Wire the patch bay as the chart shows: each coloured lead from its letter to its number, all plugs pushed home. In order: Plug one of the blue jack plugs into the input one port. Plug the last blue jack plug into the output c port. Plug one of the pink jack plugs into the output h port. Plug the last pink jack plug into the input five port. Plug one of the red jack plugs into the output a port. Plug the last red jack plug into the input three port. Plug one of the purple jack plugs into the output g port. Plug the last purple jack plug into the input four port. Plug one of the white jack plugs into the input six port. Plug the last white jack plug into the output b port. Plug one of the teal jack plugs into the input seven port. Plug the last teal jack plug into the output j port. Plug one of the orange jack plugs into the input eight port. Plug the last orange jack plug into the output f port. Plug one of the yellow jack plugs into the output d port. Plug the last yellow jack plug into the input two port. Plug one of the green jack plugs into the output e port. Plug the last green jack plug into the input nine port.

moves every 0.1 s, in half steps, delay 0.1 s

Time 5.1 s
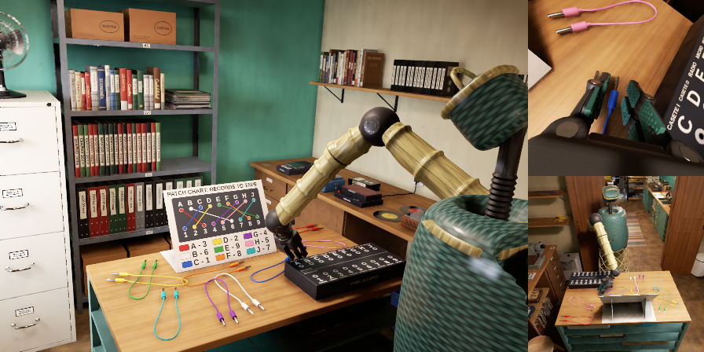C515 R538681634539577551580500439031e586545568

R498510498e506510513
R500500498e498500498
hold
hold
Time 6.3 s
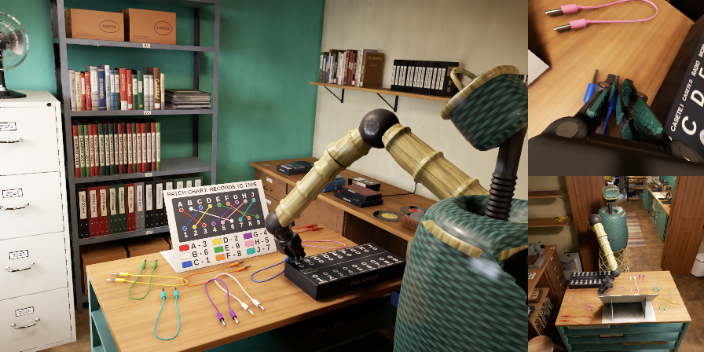C515 R539681634539576551580500439012e585545568

hold
R498488500
R500474500502502502500
R500454498
R503434496498502502500
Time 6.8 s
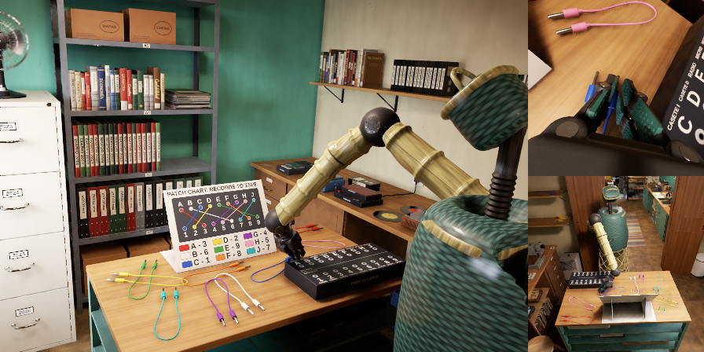C515 R538678634539576551579501439012e587541567

R503410492493504505500e549442496
R506396487489508508500e569432501
R512398476481514517500e591434514
R516412464472520524500e611444527
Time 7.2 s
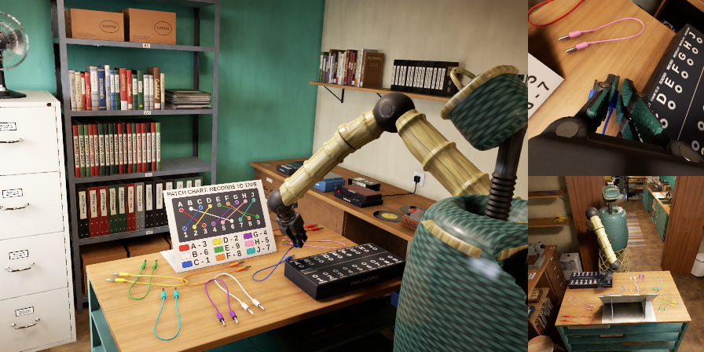C515 R539658631537581545577501436012e601527567

R519440456467526531500e621462541
R520468452464530537500
R520486449463530541500
R521496447467530543500
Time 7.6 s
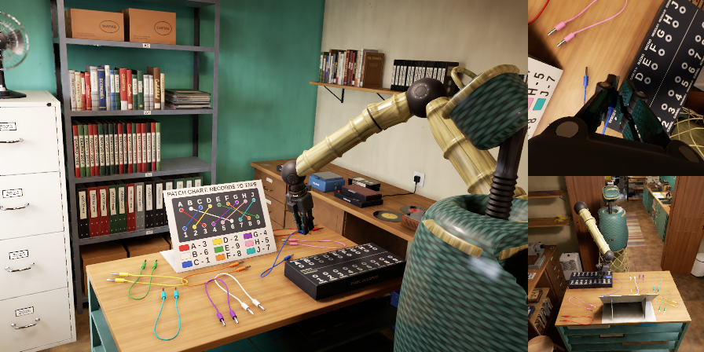C515 R544646622520596518562501422012e627521576

R521504445471530546500
R519508444472530548500
R519510444474530549500
R517512442478530551500
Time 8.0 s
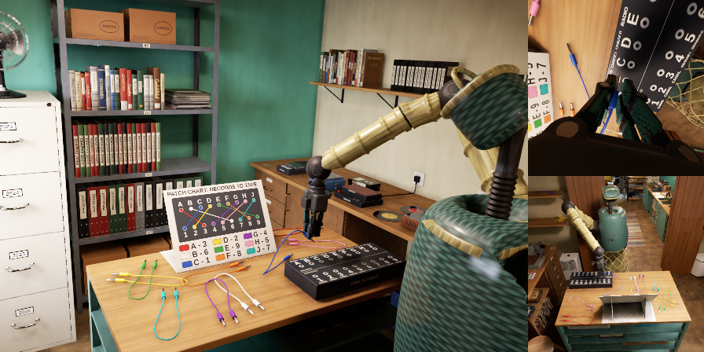C515 R548647610488599496543501410012e655523584

R516512440482530552500e629534526
R516512438484530552500e619534519
R516512436486530552500
R514512435490528549500
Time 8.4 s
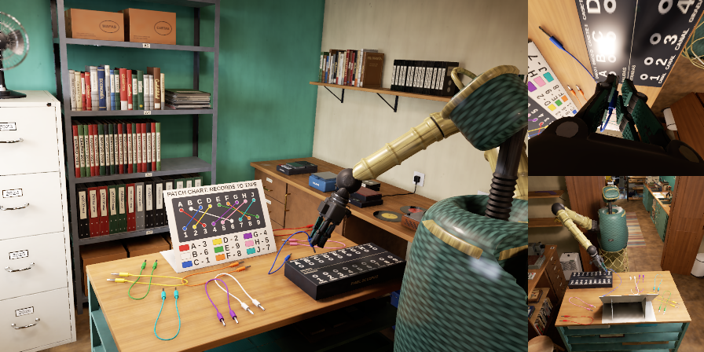C515 R552649597450586490521501402012e679528587

R512516437495524544500
R509524445496520536500
R506534462499514522500
R505542479498506512500
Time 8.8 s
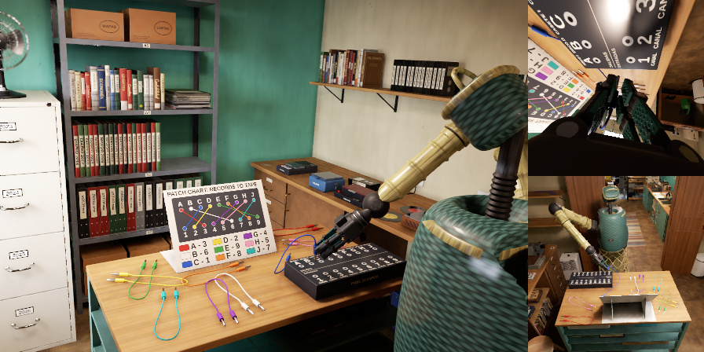C515 R554653584425567498504500400012e679527587

R502534490499502504500
R503524496
hold
hold
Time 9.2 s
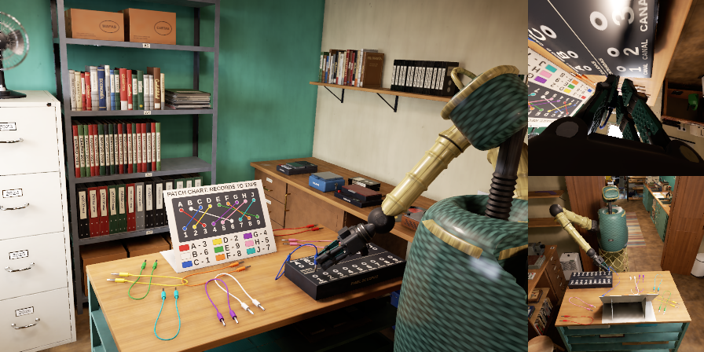C515 R555660582423564499502500400012e676530589

R500500500
hold
hold
R500502498
R500506498
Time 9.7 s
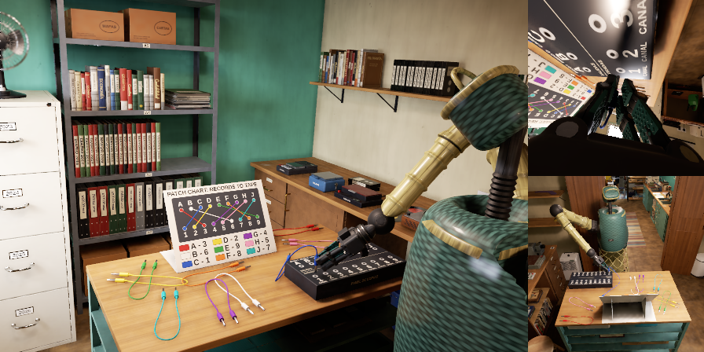C515 R555660582423564499502500400012e676530589

R500508498
R498508500
R500506500
R500506498
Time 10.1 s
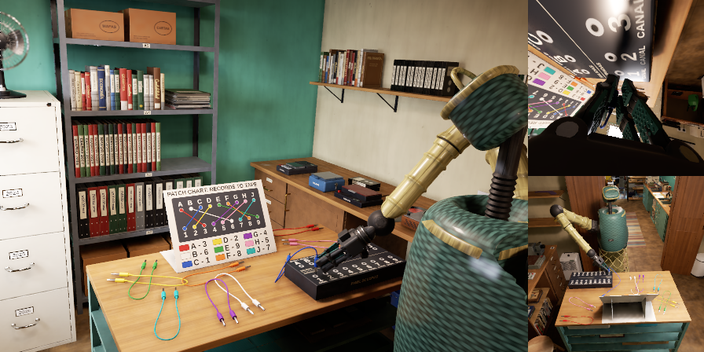C515 R555662582423564499502500400012e675530590

R500506498
R498506500
R498506500
R500506500
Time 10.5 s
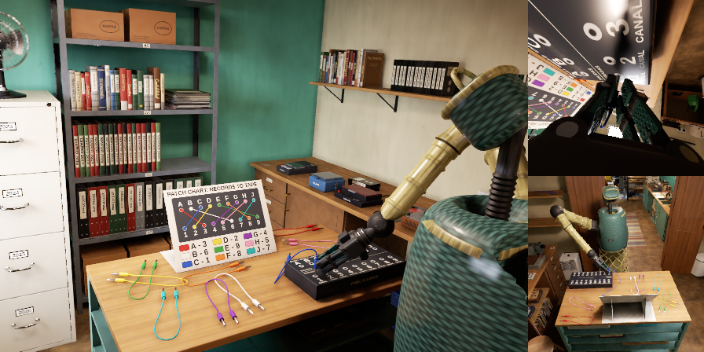C515 R555663582423564499502500400012e673531591

R500506500
R500504500
hold
hold
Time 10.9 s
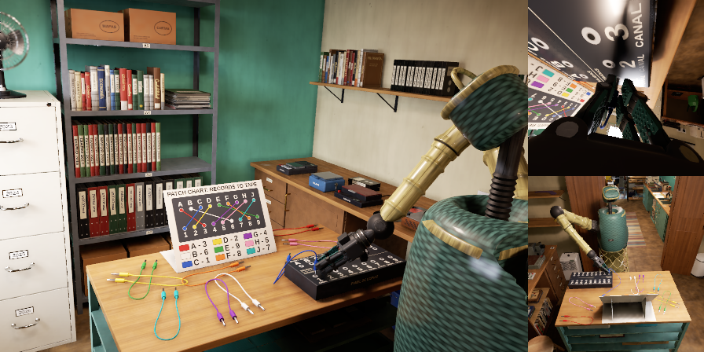C515 R555664582423564499502500400012e673532591

R500500498500500498500
R500500498500500488500
R502498500500500476500
R502498500501500470500
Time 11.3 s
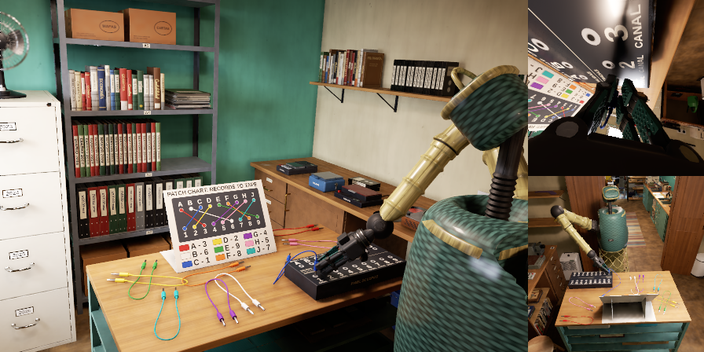C515 R555664582427568498502500400012e668527588

R502498498501500466500
R504500501502502464500
R504502501500502464500
R502502500499500465500
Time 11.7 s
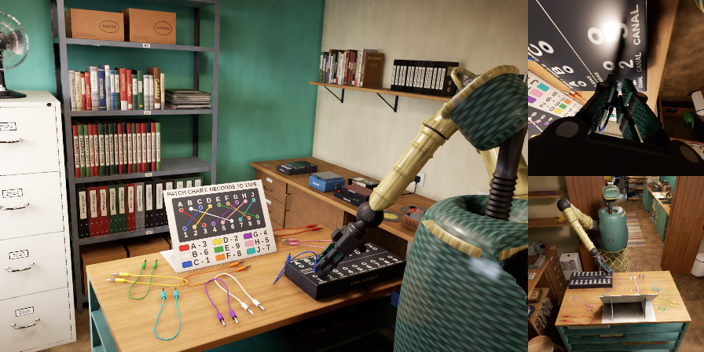C515 R555664582446584499502500400012e652514576

R502502500501500466500
R500502500502500464500
R500502498502500464500
R500504500501500468500
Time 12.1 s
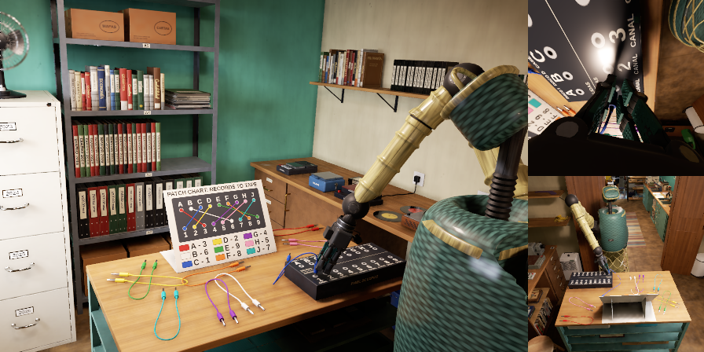C515 R555664582468595500502500400012e636508565

R502508500500500474500
R502512500500500484500
R502518500
R504522501
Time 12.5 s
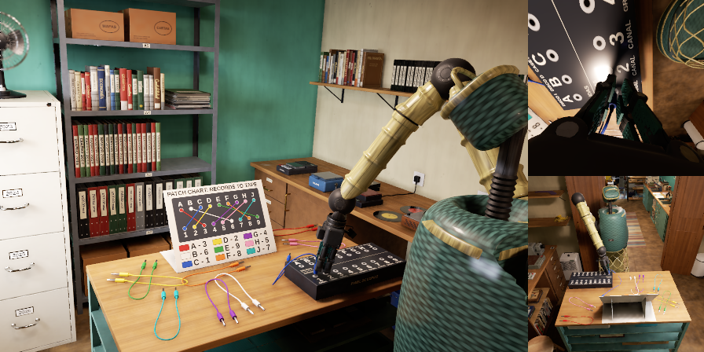C515 R555664582482598500502501400012e629507561

R504524501499500496500
R504524501
R504522501
hold
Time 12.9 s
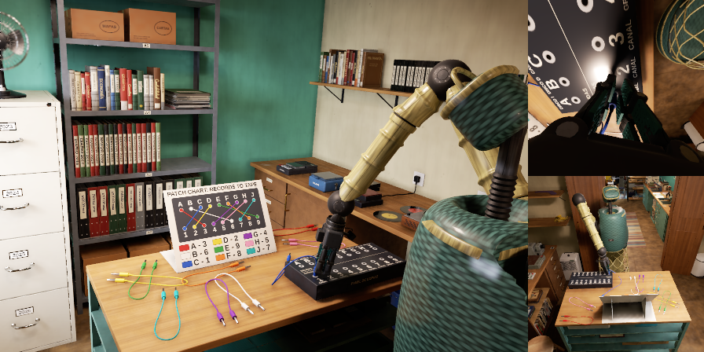C515 R555667582482598500502500400012e628509563

hold
R500500500500500500500
hold
hold
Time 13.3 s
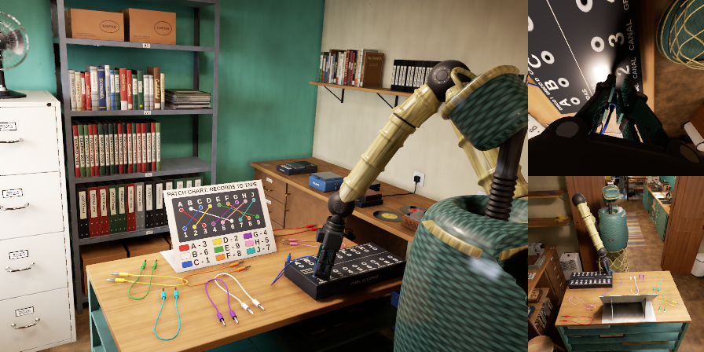C515 R555667582482598500502500400012e628509562

hold
hold
hold
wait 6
R500500500500500500511
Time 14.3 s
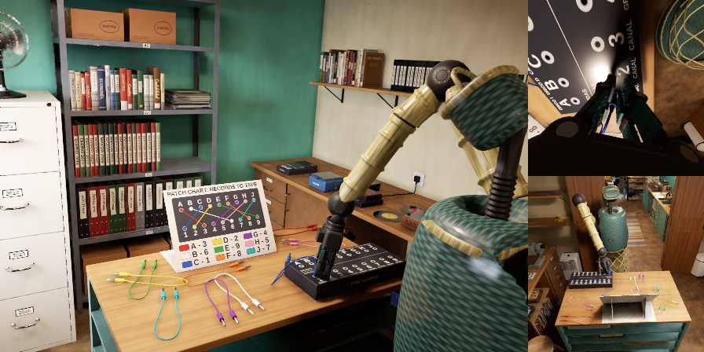C515 R555667582482598500502500400012e628509563

hold
hold
hold
hold
R502496498500500498500
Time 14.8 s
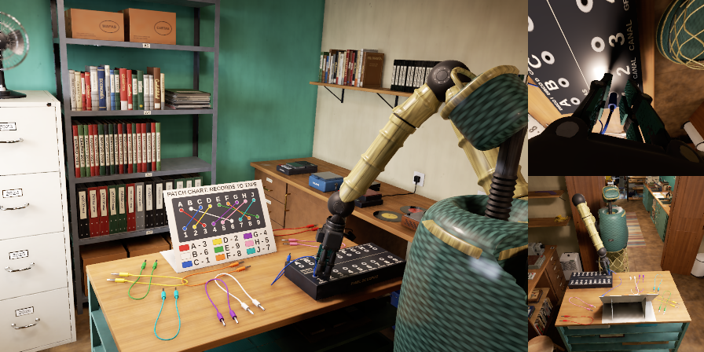C515 R555667582482598500502500400023e628509563

R506488499501500496500
R510464498
R512434498500500498500
R513406496498496498500
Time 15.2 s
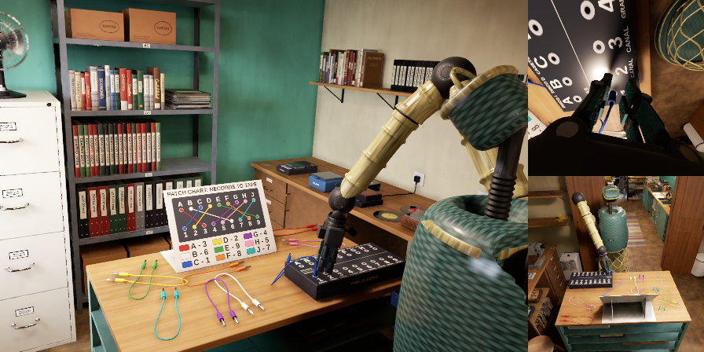C515 R557659582484599500502501400023e633504559

R513390494499494496500
R511384492499488492500
R506382489500480490507
R498392498502468486500
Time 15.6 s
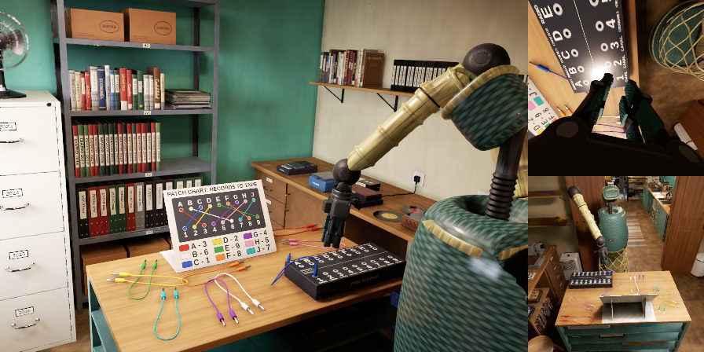C515 R559633580489599499512501401028e650495551

R491410509503454480500
R482438525505444479500
R477466543507438479500
R475482557512438476500
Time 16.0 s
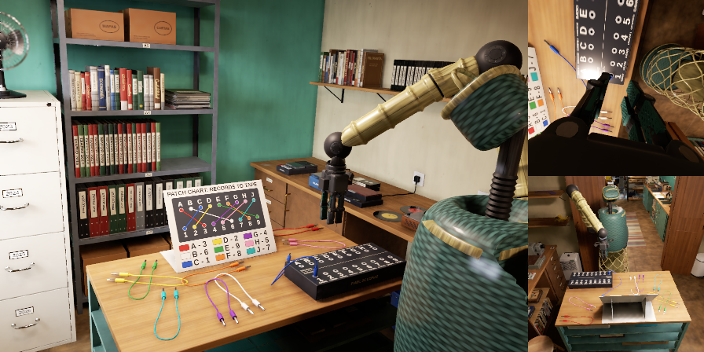C515 R556618586503600503550501413030e652496552

R474492565518442473500
R467496568527448472500
R463496569533452471500
R462500573539454472500
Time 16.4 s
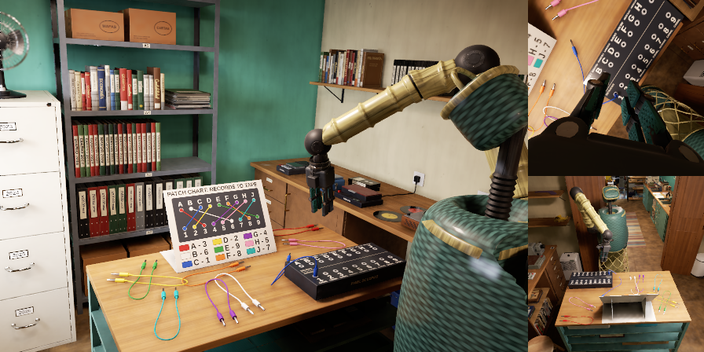C515 R550617600519595526580500440031e635498551

R462508577542456474500e407506461
R461522583544460479500
R458534587543464482500
R458552585536470487500
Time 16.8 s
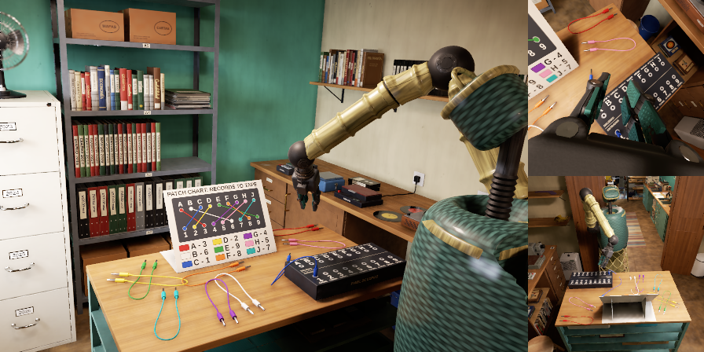C515 R541621618521578559594500466031e615502543

R459570581530476492500e405550497
R467588572521480495500e421562524
R475602559515486496500e445572554
R481612542510490500500e457578566
